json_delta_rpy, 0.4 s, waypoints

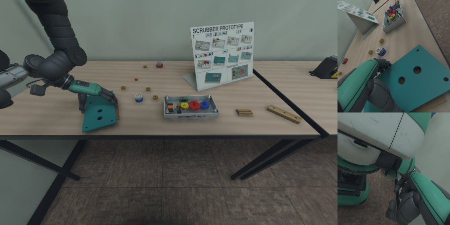R 318 106 314, -1 0 -100, -91 41 1, 10, tips 18 29 106, 17 65 108, 6 43 74, -10 40 66, -22 39 60. L 607 305 22, -1 0 -100, -36 93 0, 96, tips 16 19 119, 21 -112 120, 4 -111 122, -13 -111 119, -28 -104 102. Base. Head 0 26. Camera 244 0 369, 69 0 -72, 0 -100 0

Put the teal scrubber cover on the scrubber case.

{"right": {"position": {"x": 0.2, "y": 0.1, "z": -0.1}, "thumb": {"thumb_x": 0.0, "thumb_y": 0.4, "thumb_z": 0.1}, "index": {"index_x": -0.2, "index_y": -0.1, "index_z": -0.1}, "middle": {"middle_x": 0.0, "middle_y": 0.2, "middle_z": -0.5}, "ring": {"ring_x": -0.3, "ring_y": 0.5, "ring_z": -0.2}, "little": {"little_x": 0.2, "little_y": 0.0, "little_z": 0.0}}, "left": {"position": {"x": 0.7, "y": -29.8, "z": 43.6}, "rotation": {"roll": 0.0, "pitch": 0.1, "yaw": 5.3}, "thumb": {"thumb_x": -3.0, "thumb_y": -6.1, "thumb_z": 1.1}, "index": {"index_x": 0.0, "index_y": 7.5, "index_z": 2.7}, "middle": {"middle_x": 0.1, "middle_y": 3.9, "middle_z": 0.6}, "ring": {"ring_x": 0.3, "ring_y": 4.2, "ring_z": 1.5}, "little": {"little_x": 0.4, "little_y": 0.0, "little_z": 0.2}}, "base": {"forward": -0.1, "left": 0.0, "turn_left": 0.0}}
